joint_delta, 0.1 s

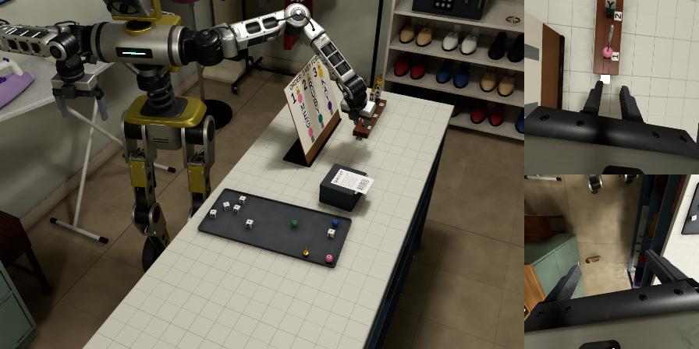R joints 118 29 -94 110 -64 91 -100, 357 -69 332, 0 0 -100, 0 100 0, 110. L joints 74 125 -117 79 -98 62 116, -66 717 86, -39 17 -91, 40 91 0, 30. Torso joints 471. Base. Camera 1460 680 1113, -75 -16 -64, -18 98 -4

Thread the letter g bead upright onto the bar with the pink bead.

R500500500500500500500500 L479503547555494491460493 B500500500
